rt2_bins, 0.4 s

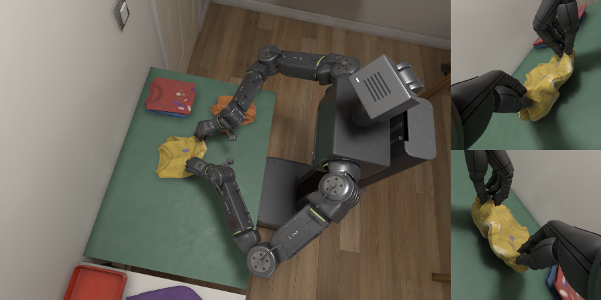R 535 17 86, 16 6 -99, 91 38 17, 0, tips 13 31 105, 18 44 106, 1 45 105, -11 39 102, -23 40 92. L 528 143 85, 16 -7 -98, -91 38 -17, 1, tips 13 -44 103, 17 -59 105, 3 -57 105, -10 -51 102, -23 -53 92. Base. Camera 417 459 1155, 1 -36 -93, -98 -20 7

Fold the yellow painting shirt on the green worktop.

0 131 128 135 130 125 128 255 128 128 128 128 128 128 128 128 128 128 128 128 128 128 128 133 129 135 128 127 129 255 128 128 128 128 128 128 128 128 128 128 128 128 128 128 128 128 128 128
